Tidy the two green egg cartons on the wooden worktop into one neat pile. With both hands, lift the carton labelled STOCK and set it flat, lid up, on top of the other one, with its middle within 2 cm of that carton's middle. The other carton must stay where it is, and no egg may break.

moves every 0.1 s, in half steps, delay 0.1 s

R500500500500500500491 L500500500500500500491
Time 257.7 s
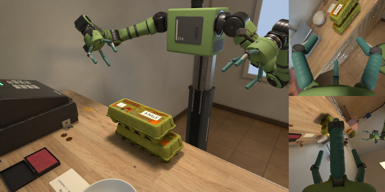C525 R458555462553566446572498569102e453543553 L573555399423557471468505595102e649575450

R501504492499498504500 L492502493501502498500
R501508479496496511474 L477506483499506497473
R504516461491492522500 L453512465498512495500
R505524442488490532474 L434518449497518492475
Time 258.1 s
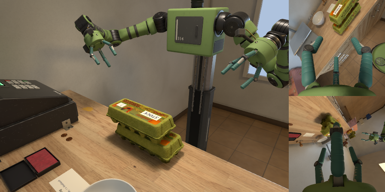C525 R458555460551567446571502570076e453543552 L571555398423557473470505595075e649574449

R507530432486488537500 L421522438497522490500
R506532427483488539475 L416524434498522489474
R506532427483486540500 L413526435497522490500e450456419
R505532429483486540474 L415526438495522490475e432468425
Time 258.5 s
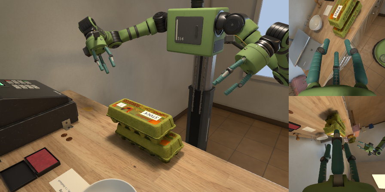C525 R459561447538572443562526574039e454544543 L556560386424562483485508599039e644564432

R507534430483486540500 L415530438495522490500e416480434
R507536430483488540490 L415532438495522490491e405484440
R507538430483488540500 L413536441497522490500e397488450
R508542433484488541500 L412540445495524490500
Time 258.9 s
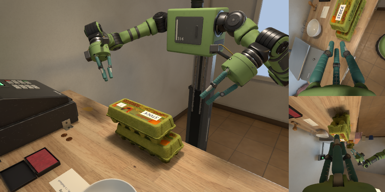C525 R461567436527574438548545575019e456546538 L543565376426566491497510599020e633561424

R510542440485488539500 L418544452495522490500
R511542449487488536500 L425548461495520490500
R510538461487490529500 L443548476497516492500
R507530475490492522500 L461540490498512495500
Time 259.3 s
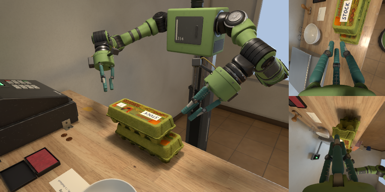C525 R462575424513573433528562573019e459549531 L528574368430571500512512599020e611558416

R505518487493496512500 L479528499
hold
R502502501499500502500
hold
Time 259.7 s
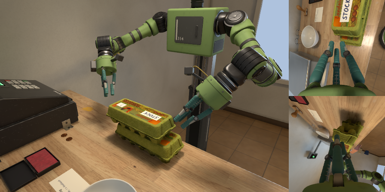C525 R463577423511572431523566572019e460551531 L525577367431572502515512598019e609558416

hold
R500502500 L500502500
R500512500 L499512502500502500500
R501526498 L499524504
R504544495 L496544505
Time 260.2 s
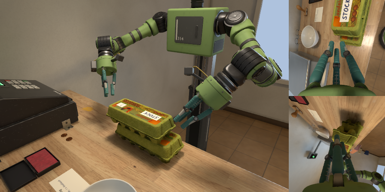C525 R463578423510572431523566572019e460551531 L525578368431572502515513598019e609559416

R505556491 L493558506
R511564489 L488564510
R513564488500502500500 L484562515
R518552486 L481548516
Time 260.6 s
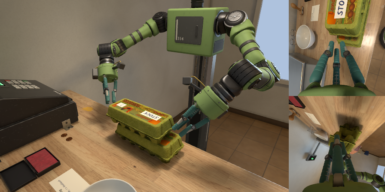C525 R464586422510572431523566572019e461555530 L524587369431572502516512598020e609562418

R516536487 L484536515
R516518487 L484518513
R515510489 L486512514
R513506488 L487504512
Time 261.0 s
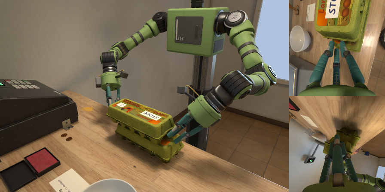C525 R467594419510572431524566572019e464558528 L521594371431572502516512598020e608565420

R510502491 L489502511
R507500492 L493498508
Le494506504
hold
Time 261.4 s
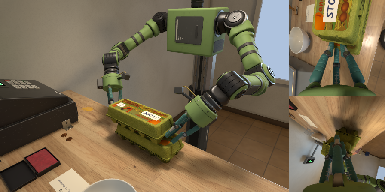C525 R468595418510572431524565572019e465558527 L520594373431572501515513598019e607566421

L494500504
hold
R506498496 L494498504
R507490494 L492490505
R508480495 L492480505
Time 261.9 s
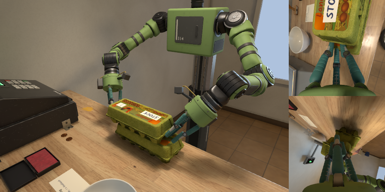C525 R468595418510572431524565572019e465558527 L520594373431572501515513598019e607566421

R511462493 L496464505
R516446491 L500450504
R521438489 L507442503
R527438487 L513444499
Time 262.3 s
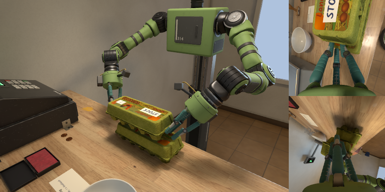C525 R469590418509572432524565572019e464556526 L520590373431573501515513598019e607565420

R532452482 L517456496
R535468481 L519472494
R534492483 L519492496
R531506486 L514510497
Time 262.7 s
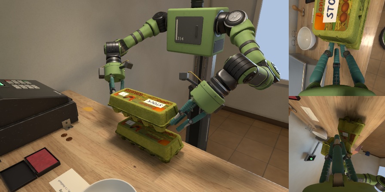C525 R472582416509572432524565572019e463553524 L523582371431573501515513598019e609562418

R526516488 L509520499
R518518492 L504524501
R513514494 L498516506
hold
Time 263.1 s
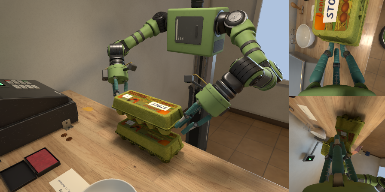C525 R475585414509572432524565572019e465555523 L526584370431573501515513598019e611562418

R508498495
hold
hold
R510502495 L495506507
R512510496 L495516507
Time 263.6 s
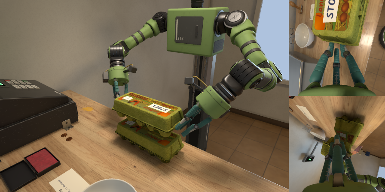C525 R475586414509572432524565572019e465555523 L526586370431573501515513598019e612562419

R513526499498500499500 L495530507
R513534499 L495536507502504501500
R511532498 L493534506
R510524495 L493526506
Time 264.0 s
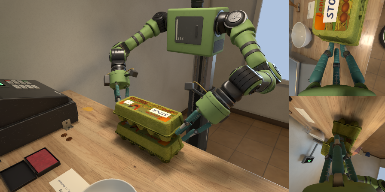C525 R476591415508572432524565572019e466557523 L527591369431573502516512598019e612564419

R508514495 L493518506
R508508495 L495512507
L495506507
hold
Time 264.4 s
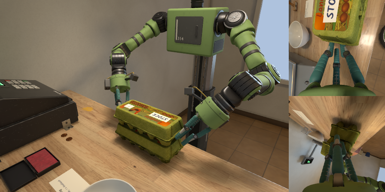C525 R476595415508572431524565572019e467559524 L527594369431573502516512598019e611565420

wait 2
R502500501 L499500502
R495498507 L506500496
R485494516 L516496487
R476486525 L526488478e502492494
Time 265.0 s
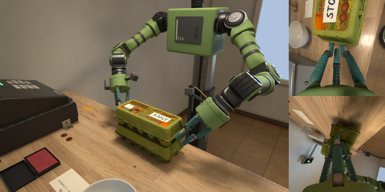C525 R476595415509572431524566572019e467559524 L527594369431572503517512598019e611565420

R470470529 L532468472e504484491
R470448529500500500540 L532446472499500502540
R468422528500500500540 L530420471500500500540
R470402527500500500540 L530402473500500500540
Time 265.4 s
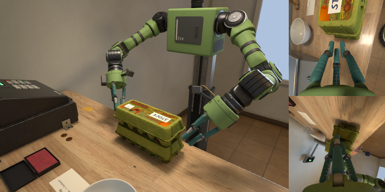C525 R472590419509572431524566571022e463557528 L532590365431572503517512598020e612562419

R474390522500500500540 L526390476500500500540
R478390519501500498540 L523390479500500500540
R481404516501500498527 L519404484500500500529
R486424514 L514424486
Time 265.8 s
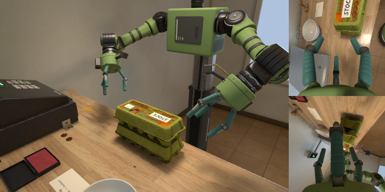C525 R466570424509572431525566571102e458547531 L537570360431572503517512598096e613551413

R491454507 L509456493
hold
hold
L498500499
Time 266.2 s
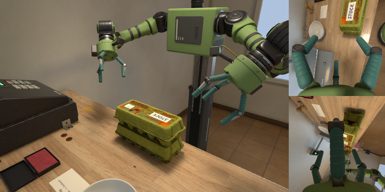C525 R465562426509572431525565571102e457544531 L539562359431572503517512598102e612548412

hold
R500500500
hold
hold
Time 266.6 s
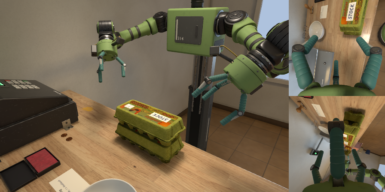C525 R465562425509572431525565572102e457544531 L539562359431572503517512598102e612548412

hold
hold
hold
hold
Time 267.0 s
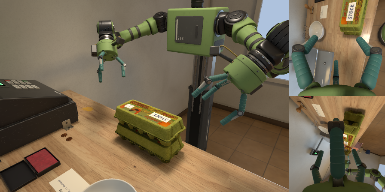C525 R465562425510572431525565571102e457544531 L538562359431572503517512598102e612548412

done
